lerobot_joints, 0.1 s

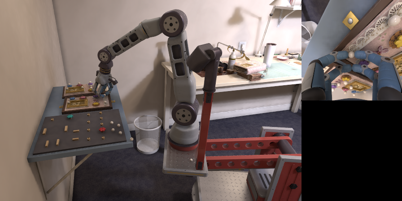R joints 12 6 117 -4 43 -74, 787 -112 841, 23 -10 -97, 43 90 1, 12, tips 19 -14 130, 18 14 130, -18 8 130, -18 -8 130. Torso joints 153. Base. Camera 387 1019 1382, 9 -89 -44, -99 -11 0
{"j1.pos": 11.8, "j2.pos": 5.7, "j3.pos": 116.5, "j4.pos": -4.3, "j5.pos": 43.4, "j6.pos": -73.6, "grip.pos": 10, "thumb_x.pos": 18.6, "thumb_y.pos": -14.2, "thumb_z.pos": 130.0, "index_x.pos": 18.4, "index_y.pos": 13.8, "index_z.pos": 129.9, "middle_x.pos": -18.4, "middle_y.pos": 7.9, "middle_z.pos": 130.2, "ring_x.pos": -18.4, "ring_y.pos": -8.0, "ring_z.pos": 130.1, "t1.pos": 153.1, "forward.pos": 0.0, "left.pos": 0.0, "turn_left.pos": 0.0}

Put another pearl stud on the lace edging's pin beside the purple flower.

{"j1.pos": 11.8, "j2.pos": 5.7, "j3.pos": 116.6, "j4.pos": -4.4, "j5.pos": 43.4, "j6.pos": -73.6, "grip.pos": 18, "thumb_x.pos": 18.6, "thumb_y.pos": -19.2, "thumb_z.pos": 129.9, "index_x.pos": 18.4, "index_y.pos": 18.8, "index_z.pos": 129.9, "middle_x.pos": -18.4, "middle_y.pos": 15.7, "middle_z.pos": 130.2, "ring_x.pos": -18.4, "ring_y.pos": -15.7, "ring_z.pos": 130.1, "t1.pos": 153.1, "forward.pos": 0.2, "left.pos": 0.1, "turn_left.pos": 0.0}
